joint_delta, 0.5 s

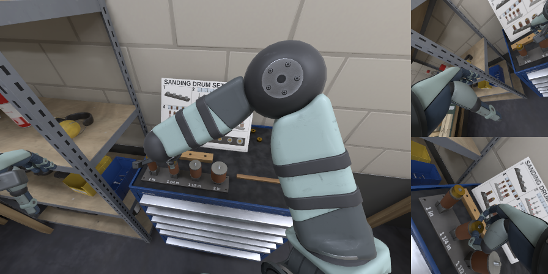R joints 143 1 46 112 52 -4 26, 497 -60 101, 0 -1 -100, 97 -25 0, 10, tips 13 24 91, 18 55 92, 6 37 53, -8 36 46. L joints 169 45 60 126 73 -23 -12, 398 199 272, 1 -1 -100, -100 0 -1, 81, tips 13 10 103, 18 -89 104, 3 -89 105, -11 -90 102. Torso joints 770. Base. Camera 130 -31 549, 67 -29 -68, -39 -92 0

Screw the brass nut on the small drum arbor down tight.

R501499501497503494507508t497493500i497507499m500500502r500500501 L499500500499500500499500 B500500500
